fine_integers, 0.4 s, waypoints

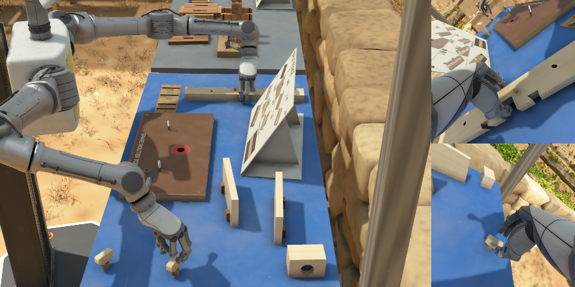R 341 -653 854, 0 0 -100, 75 -67 0, 33, tips 15 26 134, 26 75 136, 7 75 135, -11 44 71. L 747 219 802, 0 0 -100, 26 97 0, 44, tips 14 -21 134, 25 -81 136, 6 -80 136, -11 -43 71. Camera 227 -1806 1923, 16 82 -54, 98 -20 -1
34116,-65276,85368,-28663,-12818,39,3284,1457,2620,13402,2568,7512,13558,730,7537,13516,-1096,4390,7087,74674,21880,80211,4046,31153,23,4366,1367,-2065,13394,2526,-8067,13581,636,-8035,13553,-1095,-4307,7102

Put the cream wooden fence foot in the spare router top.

34113,-65252,85398,-28664,-12818,41,3316,1445,2645,13399,2564,7506,13560,734,7600,13537,-1095,4398,7086,74664,21866,80201,4050,31141,33,3462,1467,-2565,13494,2526,-7467,13581,636,-7534,13552,-1096,-4300,7103
